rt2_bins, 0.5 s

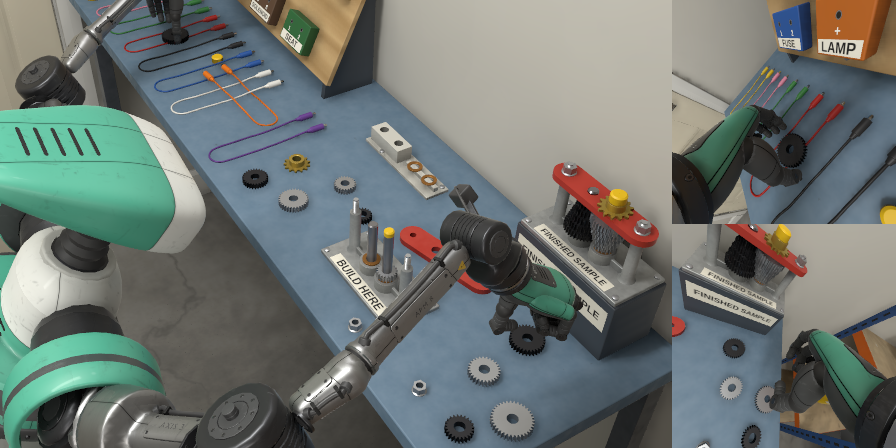R 707 -282 134, -1 0 -100, 99 -13 -1, 24, tips 17 20 107, 16 74 107, 6 44 74, -10 40 66, -21 39 60. L 427 811 29, 1 3 -100, -9 -100 -3, 69, tips 15 -4 124, 21 -88 126, 4 -89 125, -12 -89 121, -28 -90 109. Base. Camera 230 -916 1001, 23 70 -67, 95 -31 1

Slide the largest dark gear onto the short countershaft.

0 128 128 128 128 128 128 191 128 128 128 128 128 128 128 128 128 128 128 128 128 128 128 128 128 119 128 128 128 73 128 128 128 128 128 128 128 128 128 128 128 128 128 128 128 128 128 128
